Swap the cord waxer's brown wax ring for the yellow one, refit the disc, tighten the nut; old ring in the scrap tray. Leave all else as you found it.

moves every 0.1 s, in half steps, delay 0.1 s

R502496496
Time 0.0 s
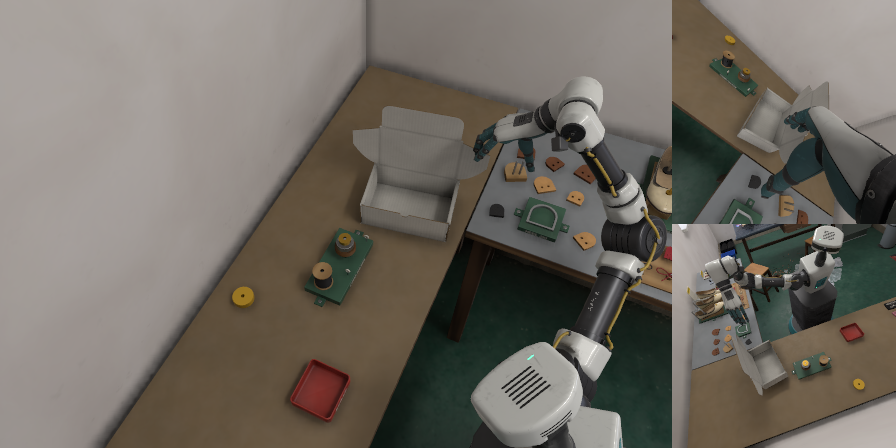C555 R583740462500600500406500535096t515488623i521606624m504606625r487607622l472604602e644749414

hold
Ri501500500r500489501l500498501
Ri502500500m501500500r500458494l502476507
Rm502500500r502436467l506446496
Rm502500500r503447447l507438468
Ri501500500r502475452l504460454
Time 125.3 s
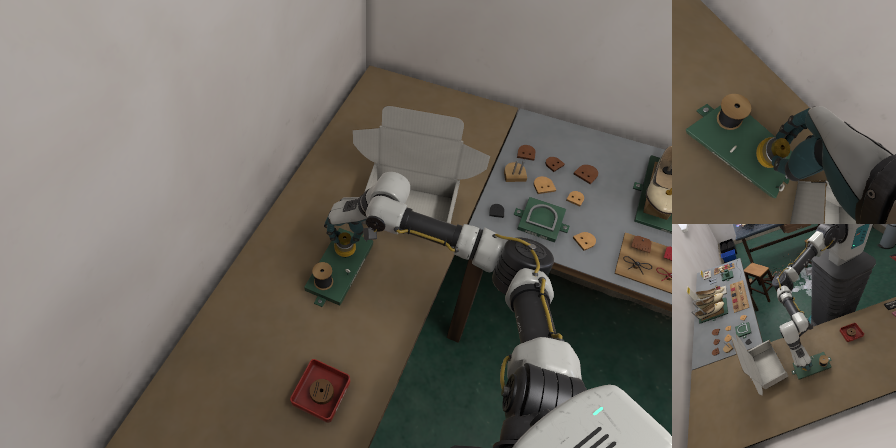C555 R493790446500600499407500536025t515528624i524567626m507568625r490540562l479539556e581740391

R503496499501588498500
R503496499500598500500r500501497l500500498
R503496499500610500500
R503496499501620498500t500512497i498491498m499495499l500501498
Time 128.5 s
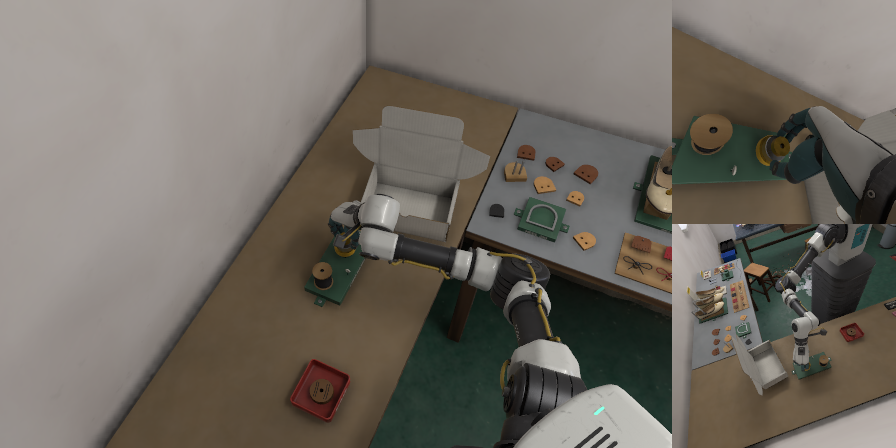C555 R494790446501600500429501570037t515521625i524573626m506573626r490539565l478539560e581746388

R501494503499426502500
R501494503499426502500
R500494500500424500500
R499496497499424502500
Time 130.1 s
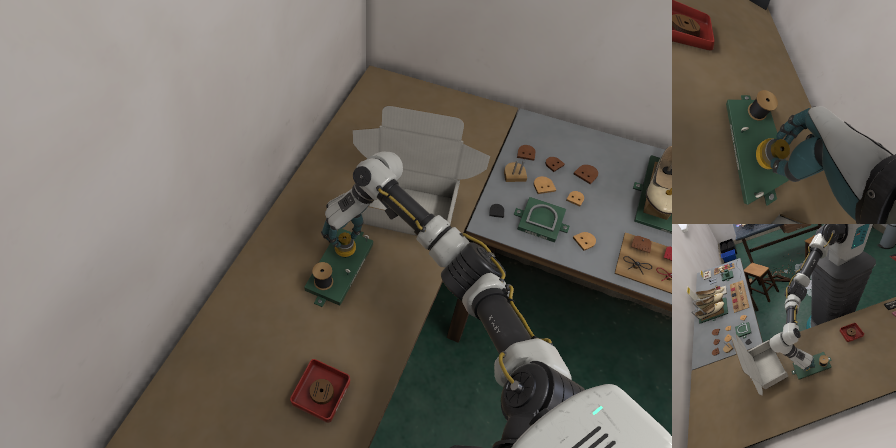C555 R493790447500600500406500466029t515525625i524568626m506568626r490540566l479539560e556743390

R504496497502524501500t500506498i499497499m500497498l500500499
R505496498500538500500t501512497i499495498m500495497r500500497l501500497
R505496498500554500500t501515496i499493498m499493497
R505496498500568500500r500500497
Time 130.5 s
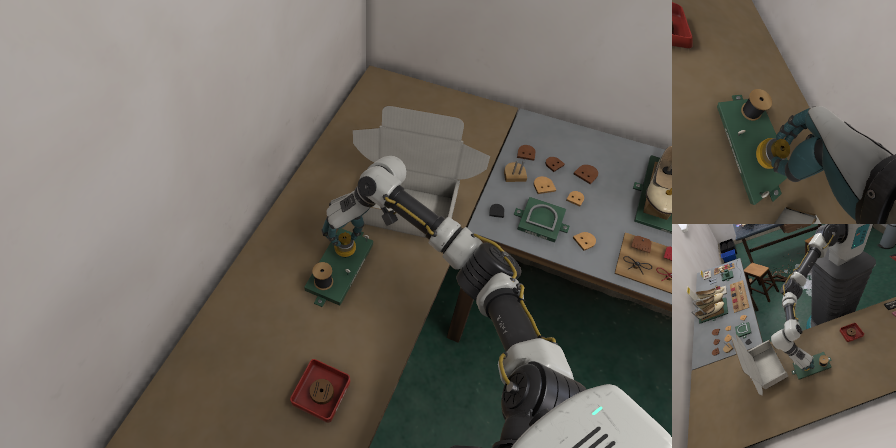C555 R493790447500600500401500484026t515527624i524567625m507568625r490540564l479539558e564743391

R505496498500576500500m499492497r500500497l501500497
R504496497500578500500t502512497r500500497
R503496499500576500500t502511497i498492497
R501496498502578501500r500500497l500500498
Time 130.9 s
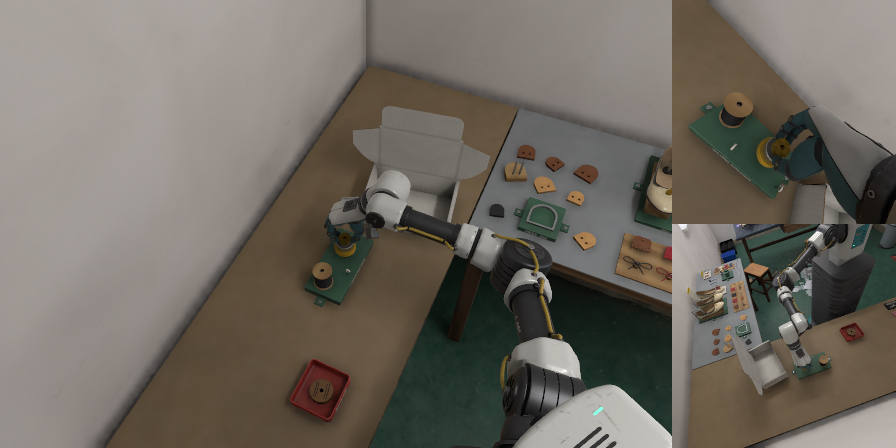C555 R493790447500600500405501532025t515528624i524567626m505567625r490540561l479539555e579740391

R503496499500582500500
R503496499501592498500
R503494499501602498500i499492498m501493498r499501498l500501498
R503496499501612498500
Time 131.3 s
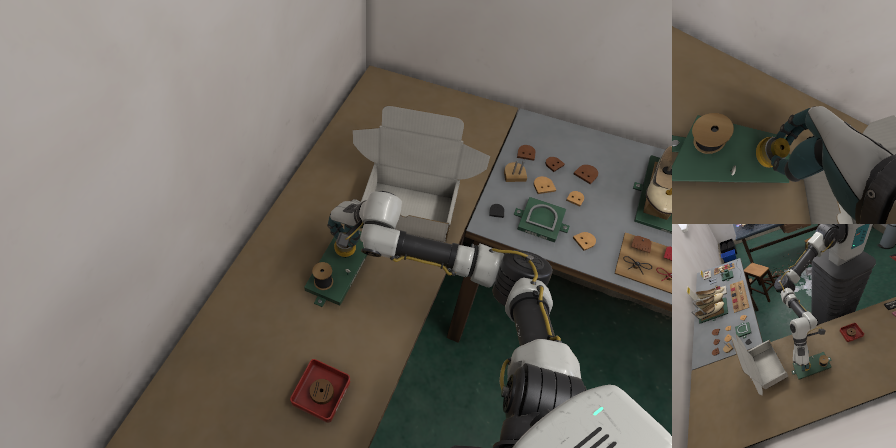C555 R493790447500600499437501578025t516527624i524567625m505566625r491540559l479539553e580746388

R503496499500622500500
R501496498501626498500t500513497r500501499l500501499
R501494498502624496500
R500494496502620496500i498494499m499496499r500501499
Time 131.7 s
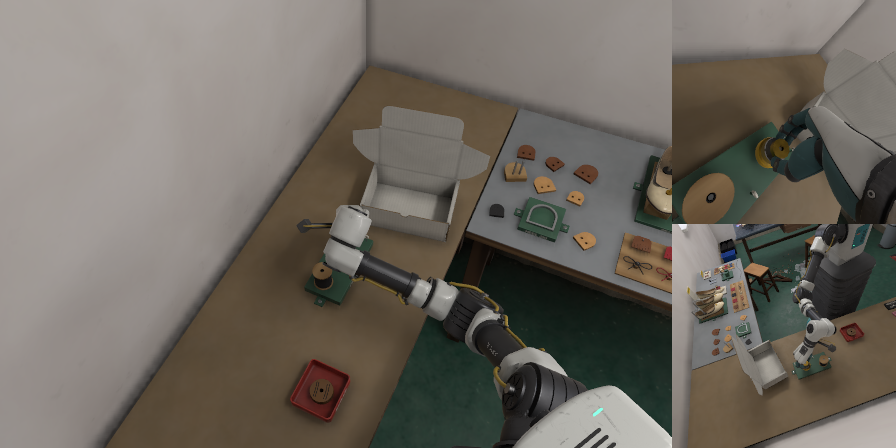C555 R493790447499600499513501599025t515526624i524566625m507565625r490541557l478541551e558763377

R502494496502612496500
R502494496501600498500
R504494497501586498500t503513497m500494498r500502499l500501500
R504494497501574498500
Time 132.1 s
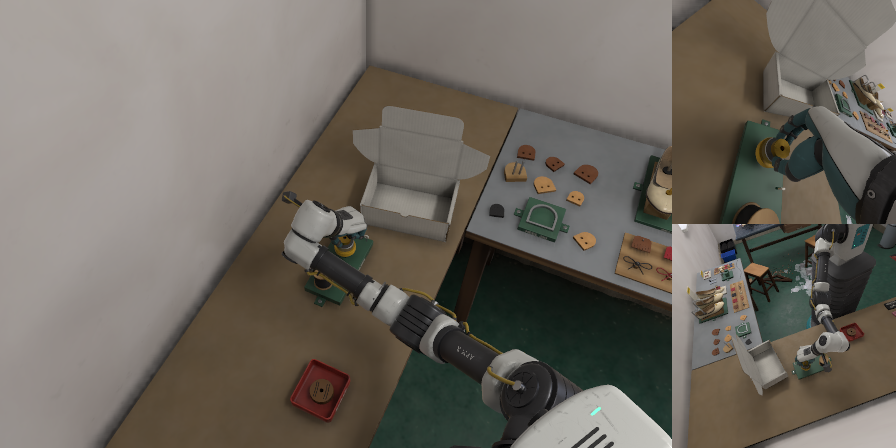C555 R493790447500600500575500566025t514527624i524567625m506566625r490542556l478541551e531758371

R504494497501560498500
R504494497500544500500
hold
hold
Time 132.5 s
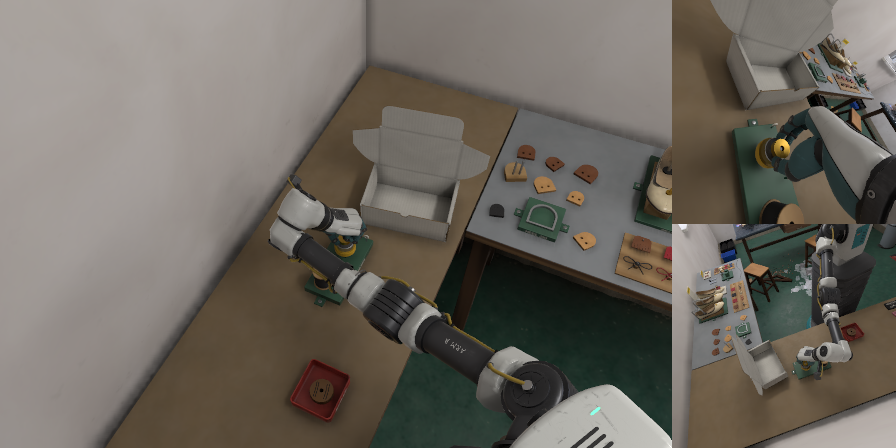C555 R493790447500600500594500534025t515527624i524566625m506566625r490543556l478542551e517744372

hold
hold
R502494496500496500500t502511497m500495498
R502494496500488500500t501505499i500498499m500498499
R504494497500468500500t500499500i500501500m500501500
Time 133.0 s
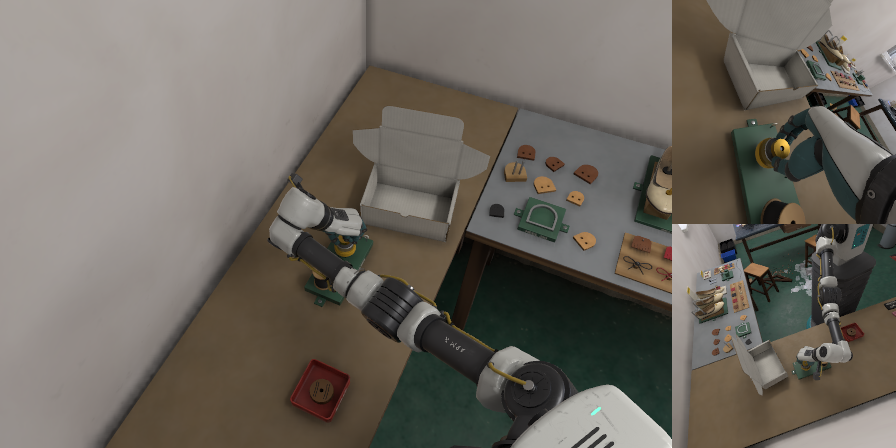C555 R493790447500600500594500534025t515527624i523566625m506566625r490543556l478542551e517743372

R504494497502448501500t500497500i500503500m500503500
R504494497502432501500t500495500i500505500m500505500
R504496497500418500500t500496500i500505500m500506500r500498504l501498502
R504498497500406500500t500497500m500504500r500499503l501498503
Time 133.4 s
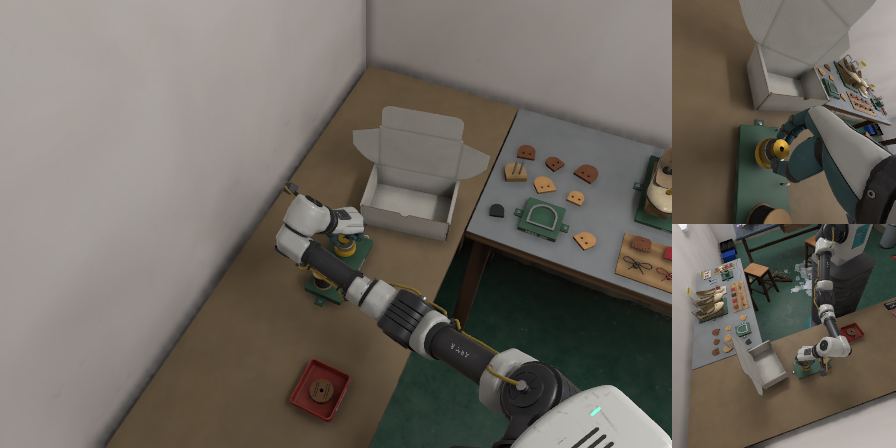C555 R493790447500600500580500560031t515523624i524569625m506569625r490543556l478542551e526755371

R504498497500394500500r500498507l501498506
R503498499499386502500r500500504l500500504
R503496499499380502500r500500504l500499503
R501494498501376503500r500500502l500500502
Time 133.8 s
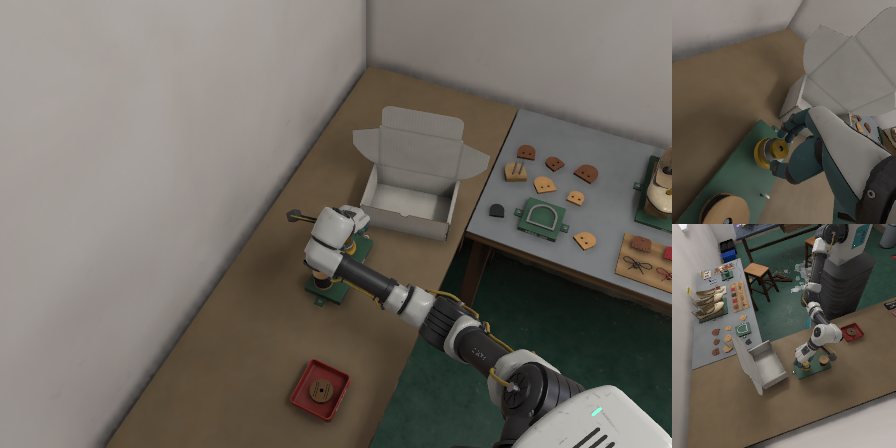C555 R494790447501600500524500597038t515521624i524573625m506573625r490541562l479540556e549765374

R502494496501376503500r500500502
R500494496499378502500l500500502
R499494497499392502500r500500502
R498492499498410504500r500499501
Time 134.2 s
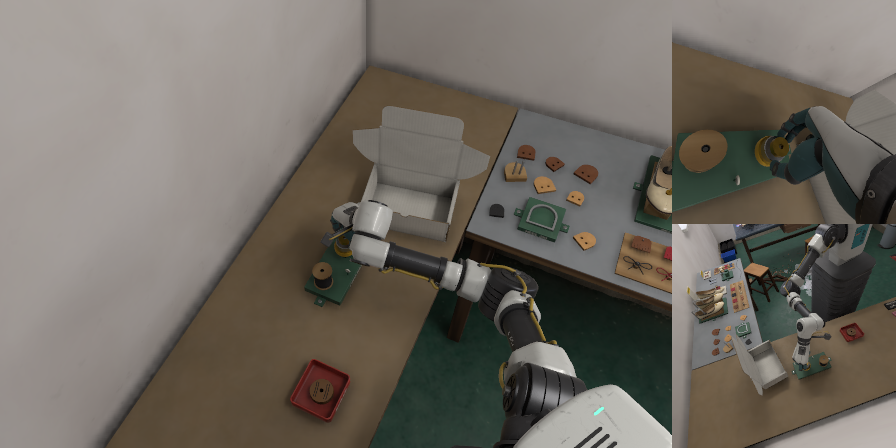C555 R494790446501600500444500583038t515520624i524573625m506573625r490542564l478539558e577752385

R499494502498422504500
R501494503499426502500r500499501
R502496501499426502500
R500494500502424501500
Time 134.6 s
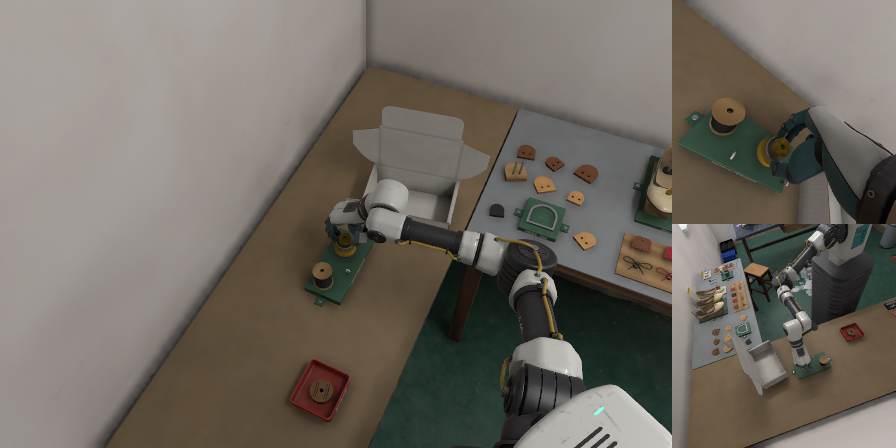C555 R494790446501600500409501540038t515520624i524573625m506573625r490541565l478539559e581740391

R499496497501424503500
R497496496500424500500
R498496495500432500500
R498494495500448500500
